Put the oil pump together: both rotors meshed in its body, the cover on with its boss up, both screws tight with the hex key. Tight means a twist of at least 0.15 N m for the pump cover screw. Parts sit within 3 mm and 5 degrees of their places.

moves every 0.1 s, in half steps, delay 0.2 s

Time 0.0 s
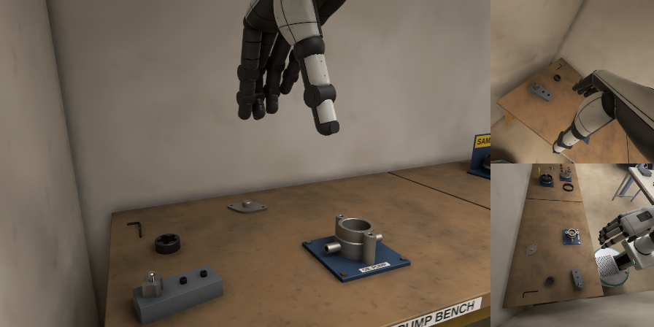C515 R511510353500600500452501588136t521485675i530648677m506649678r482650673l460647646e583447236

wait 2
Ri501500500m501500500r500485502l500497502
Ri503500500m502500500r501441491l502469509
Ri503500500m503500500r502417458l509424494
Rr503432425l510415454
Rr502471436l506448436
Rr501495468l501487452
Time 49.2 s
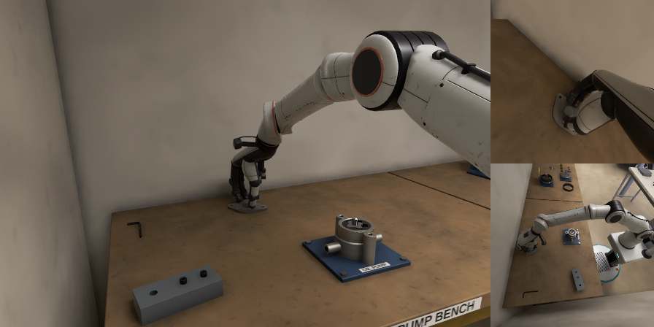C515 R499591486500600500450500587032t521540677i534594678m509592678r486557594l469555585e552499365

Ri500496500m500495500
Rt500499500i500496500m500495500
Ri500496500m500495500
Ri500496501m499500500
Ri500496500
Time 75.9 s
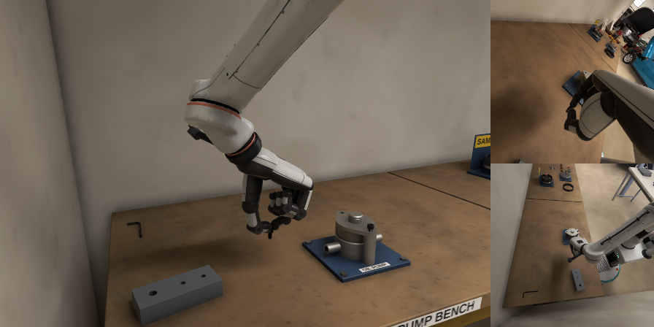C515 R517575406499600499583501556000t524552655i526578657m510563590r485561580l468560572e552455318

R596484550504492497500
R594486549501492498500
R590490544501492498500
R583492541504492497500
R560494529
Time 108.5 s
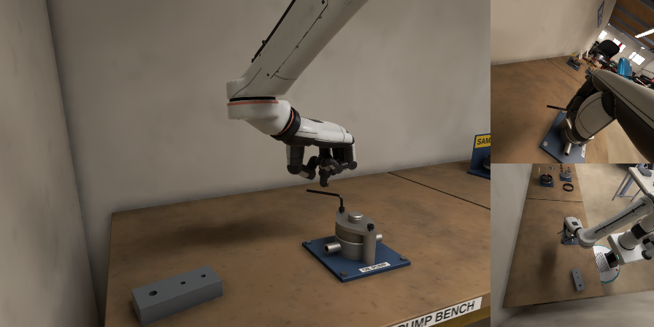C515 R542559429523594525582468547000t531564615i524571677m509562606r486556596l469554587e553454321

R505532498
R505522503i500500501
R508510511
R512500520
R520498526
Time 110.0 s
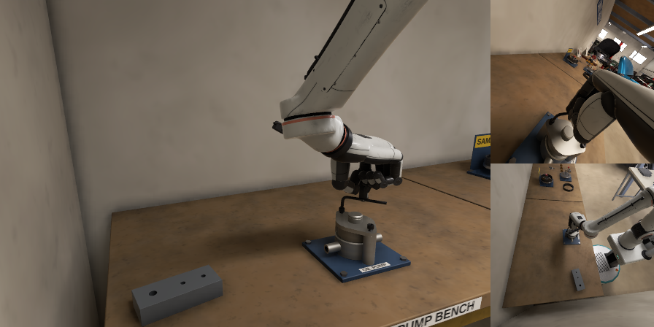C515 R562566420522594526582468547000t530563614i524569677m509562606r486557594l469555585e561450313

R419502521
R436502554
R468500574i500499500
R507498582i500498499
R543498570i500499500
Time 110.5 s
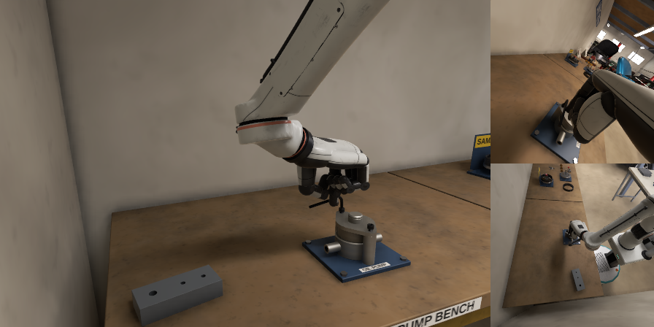C515 R544566423524594525582467547000t530563614i524569677m509562606r486557594l469555585e552455322

R572498544
R582498507
R578496471i499502501
R556498439i500501500
R525498418
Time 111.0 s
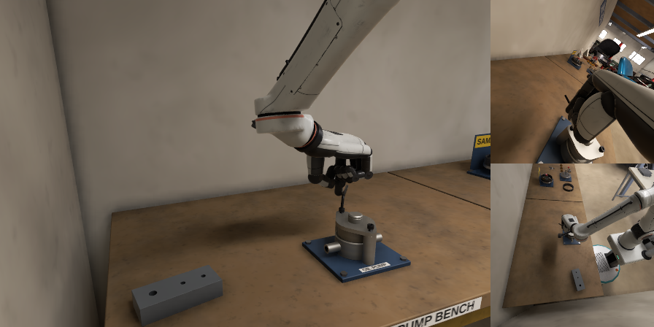C515 R559567435523594524582468548000t530563614i525567677m509562606r486557594l469555585e558454324

R489498418
R453500430i499503501
R429502459
R416500497i499504501
R426502534
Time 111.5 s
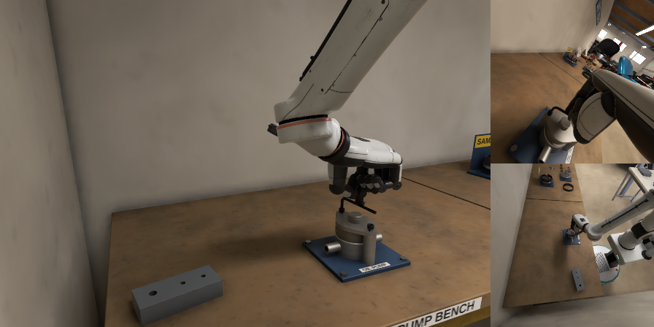C515 R558566416522594526582467547000t530562614i525566676m509562606r486557594l469555585e559450313

R446502564
R476500576i499504501
R507498569i499505502
R520498549
R514498521
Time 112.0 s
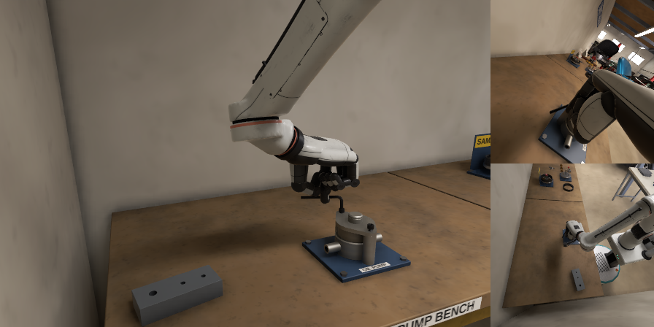C515 R544567429524594524582467547000t530563614i525566676m509562606r486557594l469555585e551457325

Ri500499500
hold
Ri500497499
hold
R504498500
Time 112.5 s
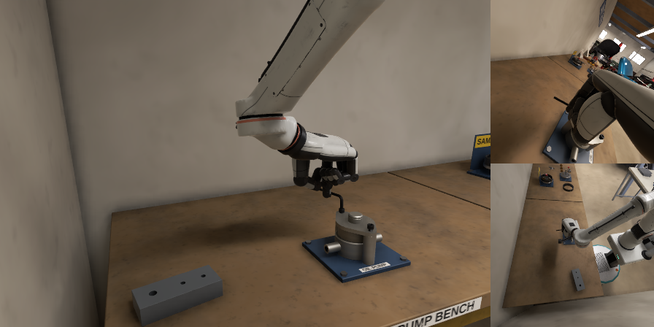C515 R546567433523594525582468547000t530563614i524568677m509562606r486557594l469555585e551457326

R514498507
R530498516
R549498514
R566498503i500502501
R570498473
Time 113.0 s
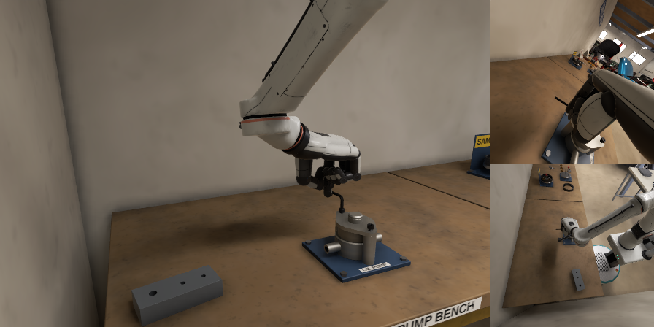C515 R550567436523594524582468547000t530563614i525567676m509562606r486557594l469555585e553457327

R564498446
R535498424
R500500414
R458500424i500499500
R429500450
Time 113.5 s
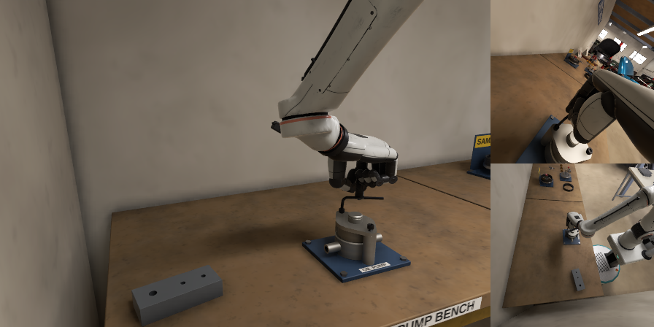C515 R564567424522594525582468548000t530563614i525569677m509562606r486557594l469555585e561451316

R416500492
R418502527i499500500
R444502561
R475500582
R518500582i499501500
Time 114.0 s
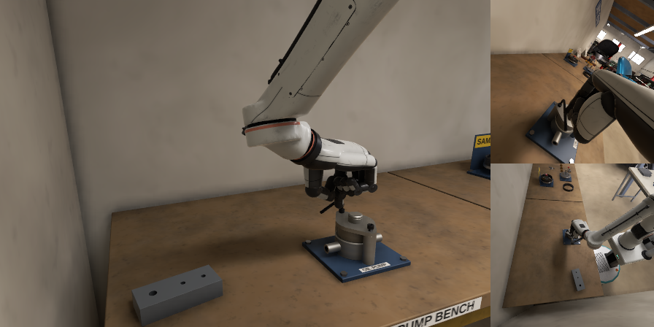C515 R546567420523594525582467547000t530563614i525567677m509562606r486557594l469555585e552454320

R554500566
R580498533
R588496496i499503501
R573496455
R548498426i499504501
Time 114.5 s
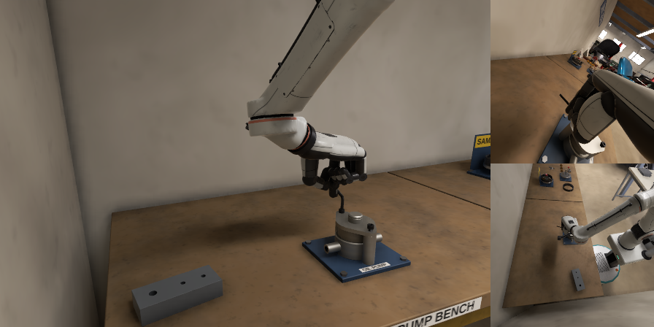C515 R556567436523594524582468547000t530563614i525566676m509562606r486557594l469555585e556455326

R506498415
R469500421
R436500446i499504501
R417500477
R419502521
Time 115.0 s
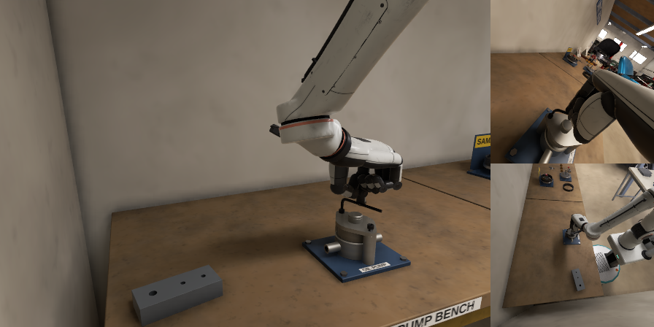C515 R560567417522594526582468547000t530563614i525567676m509562606r486557594l469555585e559450314

R433502555i499505502
R471502577
R506500584
R537498567
R554496544
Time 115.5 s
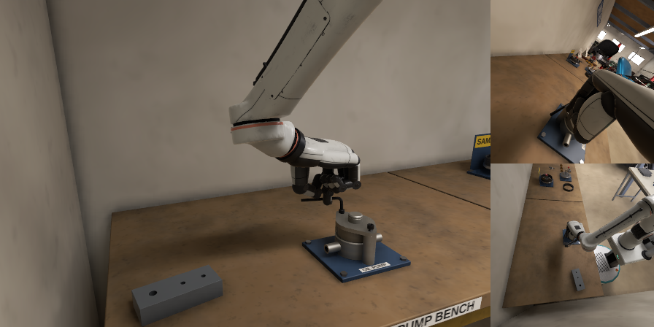C515 R544568428524594524582467547000t530563614i524571678m509562606r486557594l469555585e551457326

R555496520i499502501
R547496504i499502501
R536498496503500499500i499502501
R526498493i499504501
R517500493i499506502
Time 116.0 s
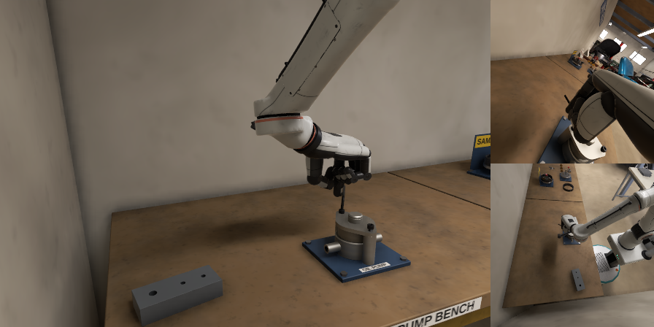C515 R555567437522594524582468548000t530563614i525565676m509562606r486557594l469555585e555456327

R512500495
hold
Ri498508503
R505500496i498509503
R494496499i498511504
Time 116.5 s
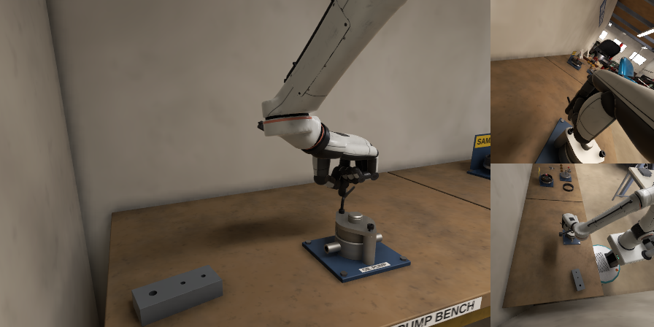C515 R558567437523594525582468548000t530562614i525563675m509562606r486557594l469555585e556456326

R486490502i497512504
R488472501i498509503
R496456500
R500456500i499503501
R501468498i501496499
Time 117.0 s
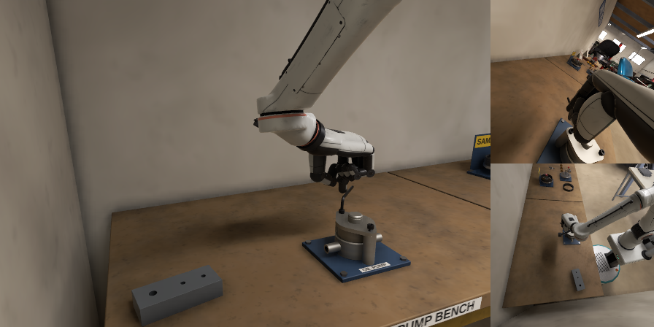C515 R555563437523594525582467547000t530563614i523575679m509562606r486557594l469555585e556455325

R501482498i501494498
R501490498
Ri500497499
hold
R501498498
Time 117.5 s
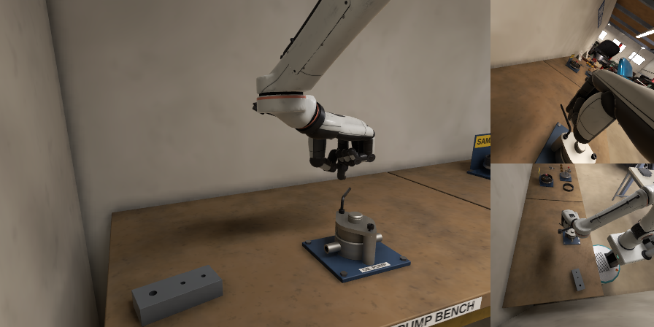C515 R555557437523594525582468547000t530563614i524569677m509562606r486557594l469555585e557454323

hold
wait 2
Rt500500504i499505501
Rt499496528i497526505
Rt495470556i496555505
Rt493438555i498567499l501500500
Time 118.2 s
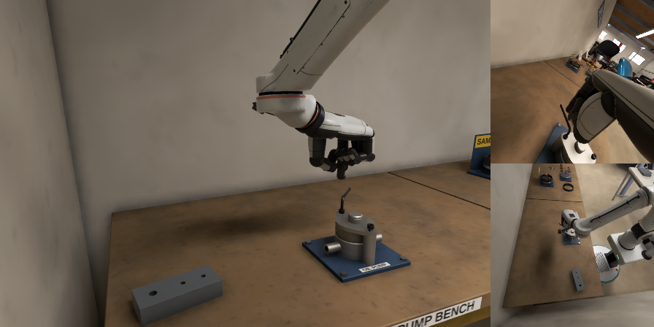C515 R555557437523594525582468547000t529563623i523577679m509562606r486557594l469555585e557454323

Rt494434530i499545495
Rt497453505i501526494
Rt499479497
Rt500491498
Rt500497499
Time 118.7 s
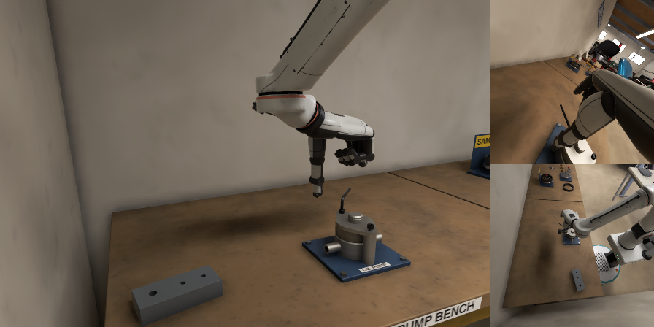C515 R555557437523594525582468547095t522487676i521646677m509562606r486557594l469555585e557454323

hold
hold
R503498499499492502500t499507501i500497501
R504498500497484505500t500513502i500492502
R508498502494478508500t500516501i500489502
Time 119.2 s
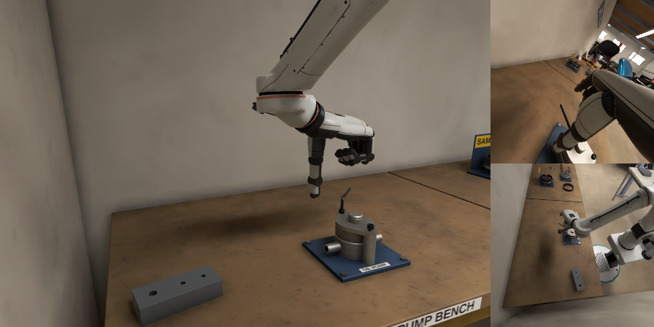C515 R555557437522594525581468549097t522486676i521648676m509562606r486557594l469555585e557454322

R507496504492472511500t500513500i500489501
R506496501492468511500t500510500i500489500
R508496502492464511500t500511500i500490500
R507498504490466511500t500514500i500490500
R507498504488466510500i500490500
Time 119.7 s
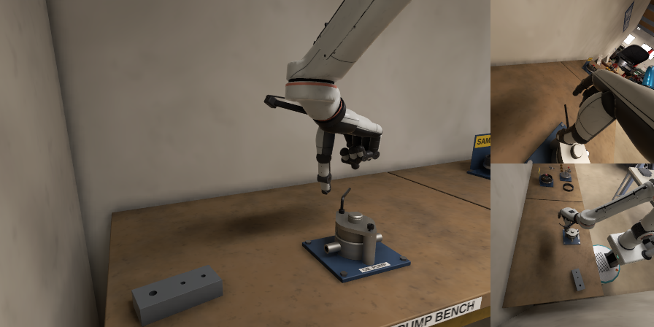C515 R556557438507597521567480572066t522508677i521629678m509562606r486557594l469555585e565450314

R504498505488466510500t500509497i500490500
R506498505488466510500t500508492i500490498
R506498505489466508500t500509485i500489491
R506498505490468506500t500506487i501488483
R506498505490470506500t500503491i502489481
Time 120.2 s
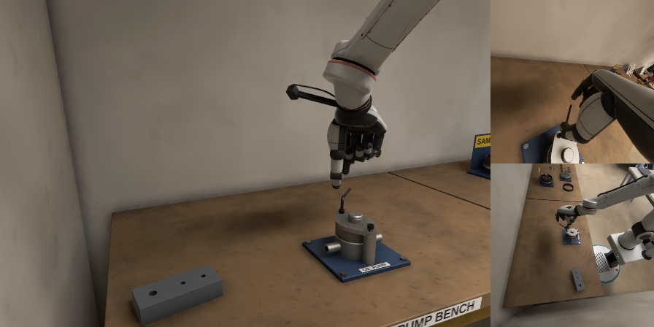C515 R556558439495600509541494591038t522526668i522611675m509562606r486557594l469555585e570449312

R504498505490472506500t502507492i502490488
R503498506488470505500t502512494i501490496
R503500506487470502500i501490499
R502502505487470502500i501495500
R502502505487468502500t501503500i501495500
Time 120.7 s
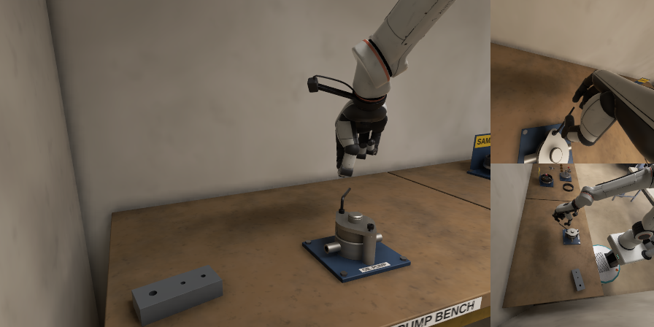C515 R557559440491600495514506599016t524539655i524592657m509562606r486557594l469555585e572450316

R501500507486466502500
R499500506486466502500
R499502506486466502500t500502500
R500504504485466499500t500503500
R500502504486466497500t499500500
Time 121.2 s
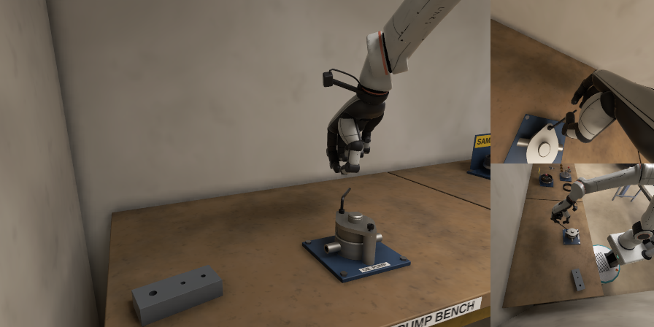C515 R557559442495598480482519596010t525543655i525588657m509561606r486557594l469555585e574454327

R498502504486466497500t500501499i500497499m500500499r500500499l501500499
R498502504486466497500t500499500i500499500m499500500r500500501l501500500
R497502505485466494500t500502500i500501500r500500501
R498502504486468493500i500501500
R496502503488466494500
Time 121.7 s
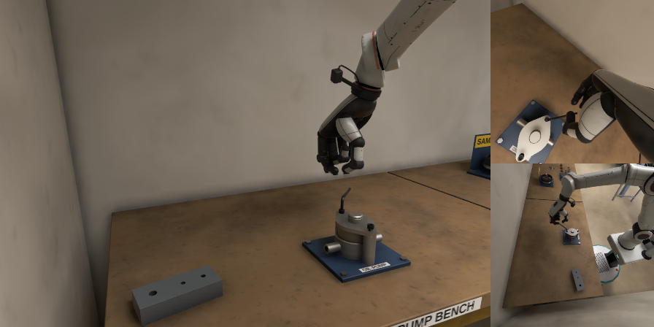C515 R557560443509594467453533582008t524544655i525587657m508561605r486557594l470555585e574461339

R496502503489466492500
R496502503489466490500
R496502503489468490500
R497502501489470490500
R497502501491472491500
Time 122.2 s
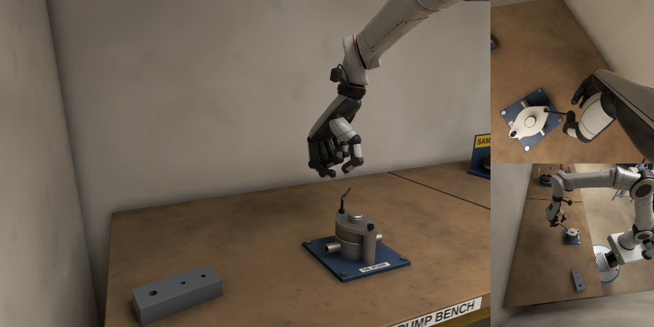C515 R557561444528589464433546559007t524546655i525587656m508561606r486557594l470555585e571470350

R497500501493480492500
R498498499496488495500
R499498497496494498500
R501500498498498499500
hold
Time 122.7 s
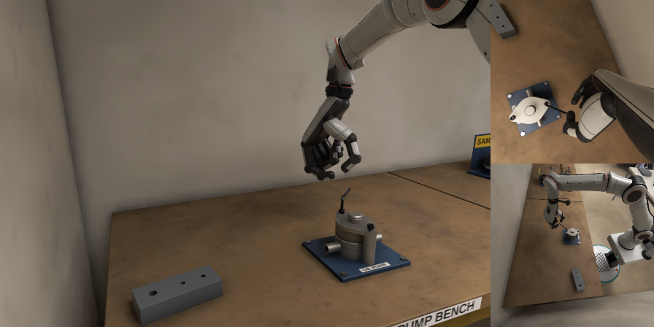C515 R557561444540585464427553544007t524546655i525587656m508561606r486557594l470555585e569475355

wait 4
R499498497
hold
hold
R493508478500496500500
R488518458500492500500
R488524449503490499500
